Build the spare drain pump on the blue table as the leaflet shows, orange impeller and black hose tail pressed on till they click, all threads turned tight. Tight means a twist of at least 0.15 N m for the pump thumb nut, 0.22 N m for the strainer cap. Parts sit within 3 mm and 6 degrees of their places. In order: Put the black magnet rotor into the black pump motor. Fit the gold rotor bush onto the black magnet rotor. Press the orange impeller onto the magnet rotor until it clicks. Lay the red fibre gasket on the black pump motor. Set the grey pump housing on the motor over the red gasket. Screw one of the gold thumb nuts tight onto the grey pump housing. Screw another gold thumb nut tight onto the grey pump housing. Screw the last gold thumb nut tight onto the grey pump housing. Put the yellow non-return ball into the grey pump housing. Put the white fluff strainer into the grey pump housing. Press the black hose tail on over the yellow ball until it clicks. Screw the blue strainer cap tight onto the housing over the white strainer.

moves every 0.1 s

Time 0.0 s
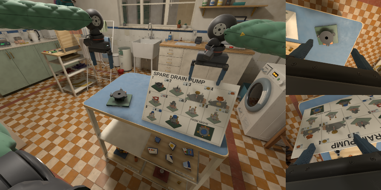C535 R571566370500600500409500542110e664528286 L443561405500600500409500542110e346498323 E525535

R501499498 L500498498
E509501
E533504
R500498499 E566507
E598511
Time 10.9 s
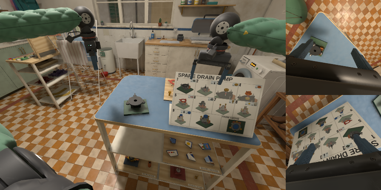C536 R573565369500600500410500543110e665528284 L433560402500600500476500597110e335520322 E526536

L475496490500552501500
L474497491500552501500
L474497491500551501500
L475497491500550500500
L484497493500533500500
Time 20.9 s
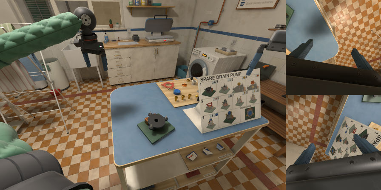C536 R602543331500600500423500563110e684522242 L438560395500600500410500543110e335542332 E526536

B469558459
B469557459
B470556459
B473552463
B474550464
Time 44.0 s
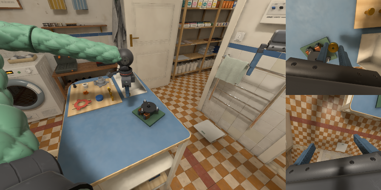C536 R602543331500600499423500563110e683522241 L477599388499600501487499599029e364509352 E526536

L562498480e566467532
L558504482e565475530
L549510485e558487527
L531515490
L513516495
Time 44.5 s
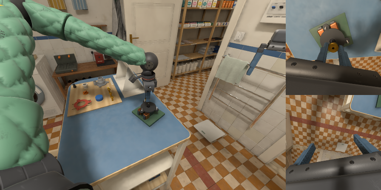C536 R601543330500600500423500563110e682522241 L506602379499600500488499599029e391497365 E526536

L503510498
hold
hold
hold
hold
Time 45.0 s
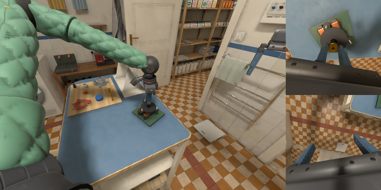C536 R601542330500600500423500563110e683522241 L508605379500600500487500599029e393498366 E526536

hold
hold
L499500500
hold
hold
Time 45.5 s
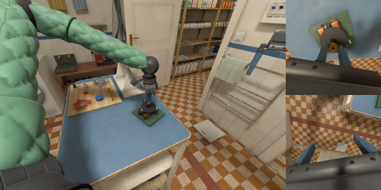C536 R601543330500600500423500563110e683522241 L508605379500600500487500599029e393498366 E526536

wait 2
L499500499
L499502499
L499503499
L499504499
L499504499
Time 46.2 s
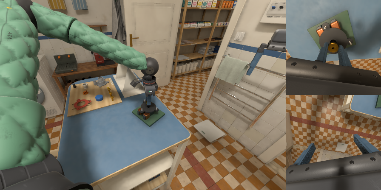C536 R601543330500600500423500563110e683522241 L507607379500600500487500599029e393499367 E526536

L500504499
L500503499
L500504499
L499504499
L499504499
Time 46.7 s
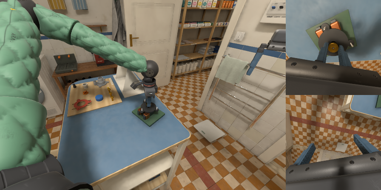C536 R601543330500600500423500563110e683522241 L507610379500600500487500599029e394499368 E526536

L500503499
L500504499
L500504499
L499504499
L499503499
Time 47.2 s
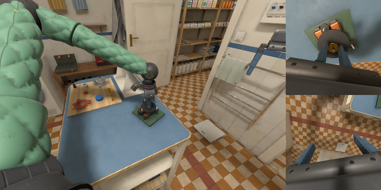C536 R601543330500600500423500563110e683522241 L507613379500600500487500599029e395500369 E526536

L500502499500500500510
L500501499500500500509
hold
hold
hold
hold
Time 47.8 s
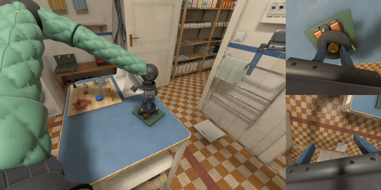C536 R601543330500600500423500563110e683522241 L507614379500600500487500599038e395501369 E526536

hold
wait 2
L499491499
L498482499e497499498
L493475500e490498494
L484472502e482499490
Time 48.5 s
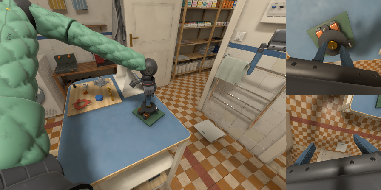C536 R601542330500600500423500563110e683522241 L506608379500600500488500599038e391499367 E526536

L467477507500501500500e466507485
L451487511e452517480
L443496514500502500500e448526478
L440500516500502500516e447531475
L441502518500503501500e451535475
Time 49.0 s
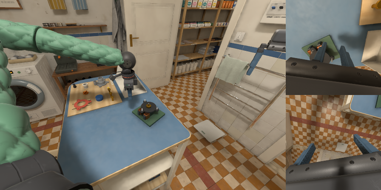C536 R601542330500600500423500563110e683522241 L481602386501600500490500600038e363510353 E526536

L441502519500503501500
L442502520500503501500
L441502521501503501500
L441502523501503501500e467544473
L441503525500503501500e472545475
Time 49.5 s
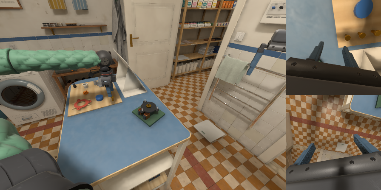C536 R602542331500600500423500563110e683522241 L449603397501600500496500600054e339535335 E526536

L443503526500504501500e480539479
L445502527500504502500e484534482
L445502528501503502500
L445501529501503501500
L445501531500503501500
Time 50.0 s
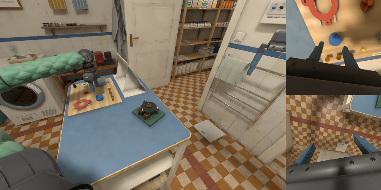C536 R602542331500600500423500563110e684522241 L415606414501600500504500600054e329558322 E526536

L446502532500503501500
L447504533501503501500
L450508533501503501500
L457516529
L468522522501501502500
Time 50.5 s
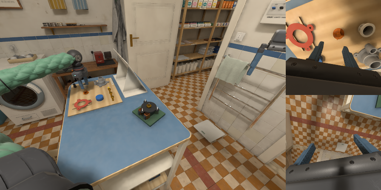C536 R602542331500600500423500563110e684522241 L389613431501600499508501600054e328563320 E526536

L480521513
L493515504
L498507500
hold
L500498499
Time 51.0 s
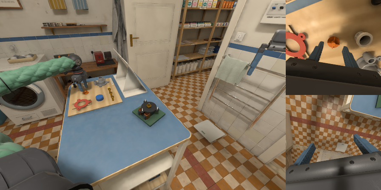C536 R602542330500600500423500563110e684522241 L386619433500600500509500600054e328563320 E526536

hold
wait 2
L501497498
hold
L501497498
hold
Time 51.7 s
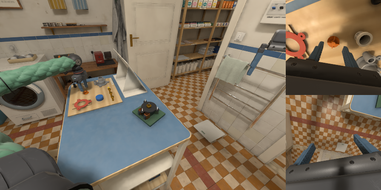C536 R602542330500600500423500563110e684522241 L386619433500600500509500600054e329563320 E526536

hold
L500498498
L500503498
L501511498500500499500
L501516499
L500515499
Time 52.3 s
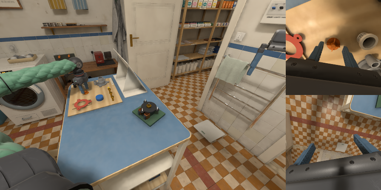C536 R602542331500600500423500563110e684522241 L386625433500600500509500600054e329562320 E526536

L500511498
L500505498
L500501498
hold
L501498498500501500478
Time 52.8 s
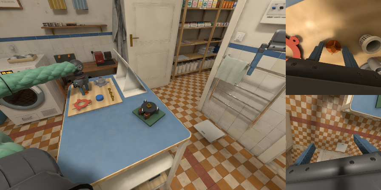C536 R602542330500600500423500563110e684522241 L386628433500600500509500600054e329563320 E526536

hold
hold
hold
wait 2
L500491498
L501482498
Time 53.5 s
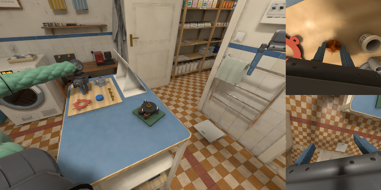C536 R602542331500600500423500563110e684522241 L386627433500600500509500600040e329563320 E526536

L507470495
L514461489500502500500
L528463481500504500500
L542469474500506500500
L550479470500507500500
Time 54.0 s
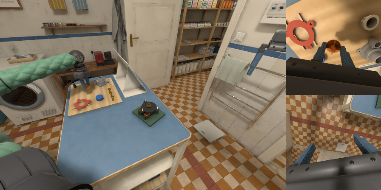C536 R602542330500600500423500563110e684522241 L395611428500600500513500599040e329563320 E526536

L553488469499509500500
L555492470499510500500
L555493470500510499500e512463519
L556493469500511499500e515463521
L554494471499511499500e519458524
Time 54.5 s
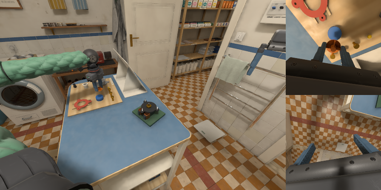C536 R602542331500600499423500563110e684522241 L427605411500600501532500595040e332549327 E526536

L557493471499511499500e523452527
L557493472500510499500e530451530
L556493473500510500500e534453531
L557493473500511500500
L557493475499511499500
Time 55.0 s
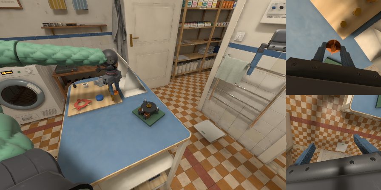C536 R602542331500600499423500563110e684522241 L458602397499600501551500586040e347524342 E526536

L558493475499511499500
L559493476500511499500e551463533
L559493476500510499500e554468533
L559495477500509499500e558470531
L557497478500508499500e560474529
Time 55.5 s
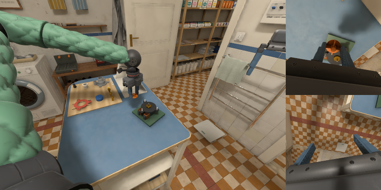C536 R601543330500600499423500563110e683522241 L489599385499600501566500575040e373504357 E526536

L551504481500506499500e557482527
L544510484500505499500e552489525
L526514491499503499500
L510514496
L502509498500501499500
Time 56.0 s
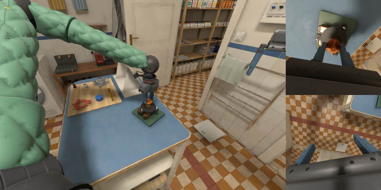C536 R601543330500600500423500563110e682522241 L507605379500600500572500569040e392499367 E526536

hold
hold
hold
hold
hold
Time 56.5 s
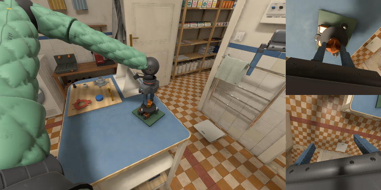C536 R601543330500600500423500563110e683522241 L508606378500600500572500569040e393499367 E526536

L499499500
hold
L499499499
L499499499
hold
hold
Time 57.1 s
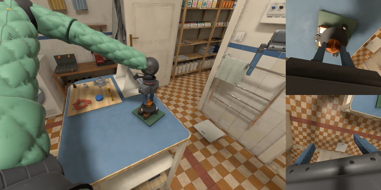C536 R601543330500600500423500563110e683522241 L508606379500600500572500569040e392499367 E526536

L500500500
L500502500
L500503500500499500500
L500503500
L500504499
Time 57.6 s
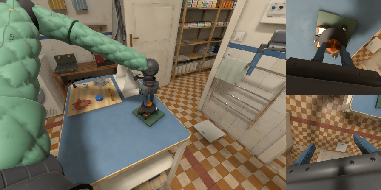C536 R601543330500600500423500563110e683522241 L508608379500600500572500570040e393500368 E526536

L500504499
L499504499
L499504499
L499504498
L500504499
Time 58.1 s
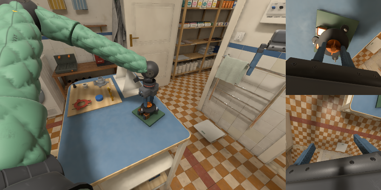C536 R601543330500600500423500563110e683522241 L508611379500600500572500570040e394501368 E526536

L500503499
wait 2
L499502499
L499504499
L499505499
L499507499
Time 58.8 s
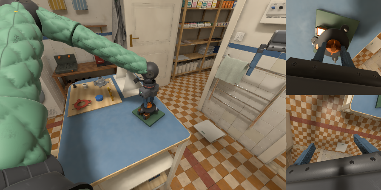C536 R601543330500600500423500563110e683522242 L508612379500600500572500570040e395501369 E526536

L499508499
L499508499
hold
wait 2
L499503499
L499500499500500500510
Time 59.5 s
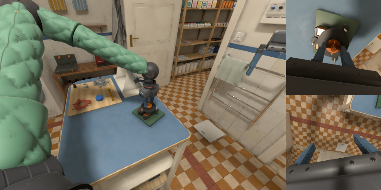C536 R601543331500600500423500563110e683522242 L508612380500600500572500570040e395501370 E526536

L499499499
hold
hold
L499496498
L499489499
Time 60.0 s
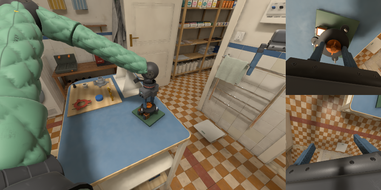C536 R601543330500600500423500563110e683522241 L508612379500600500572500570050e395501369 E526536

L498482500
L489477501500499500500e487500493
L476475503500496500500e473504488
L458482506500492500500e458511482
L442491510500488500500e446520476
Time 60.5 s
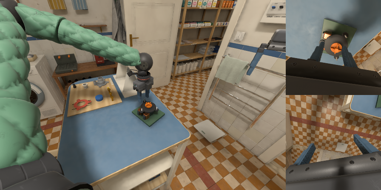C536 R601543330500600500423500563110e682522241 L497601381500600500567500574050e380501361 E526536

L435500511500484500500e442529472
L433503512500480501540e442535470
L435504511500478501540
L435504512500477501540
L438504510500478501540
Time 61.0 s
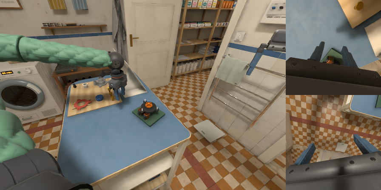C536 R601543331500600500423500563110e683522241 L463603387501600500536500593050e347523341 E526536

L441504510500479501540e460558467
L444503510500481501540
L445504509500481501540
L444504509500480501533e480567469
L440503511500479501500e485563467
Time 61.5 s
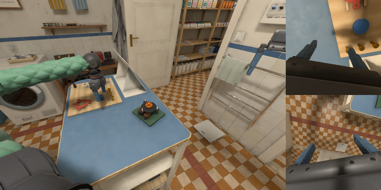C536 R602543331500600500423500563110e684522241 L432605393501600500499500600094e328563320 E526536

L436504511500478502500e489554467
L435508511501479502500e493547468
L439514510501481502500e496538472
L451522508500484501500
L465528506500489501500
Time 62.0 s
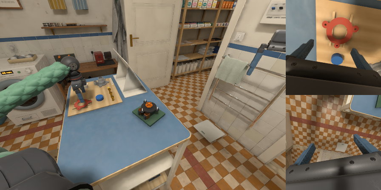C536 R602542331500600500423500563110e684522242 L400613398501600500464501593106e325591302 E526536

L481525503500493501500
L493517501
L498507499501499501500
hold
hold
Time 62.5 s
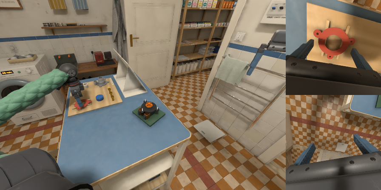C536 R602543331500600499423500563110e684522241 L394621399500600500458500591106e325595298 E526536

hold
hold
L501498499
hold
L501497499
hold
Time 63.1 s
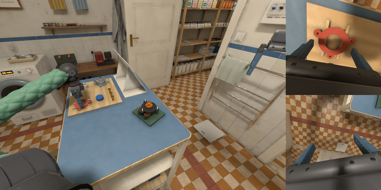C536 R602542331500600500423500563110e684522242 L394621399500600500458500591106e325595298 E526536

hold
hold
L501504498
L501509498
L500509499
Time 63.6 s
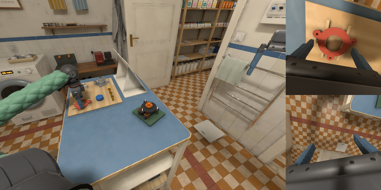C536 R602542331500600500423500563110e684522242 L395624399500600500458500591106e325596298 E526536

L500507499
L500505498
L501502499
L501499499
hold
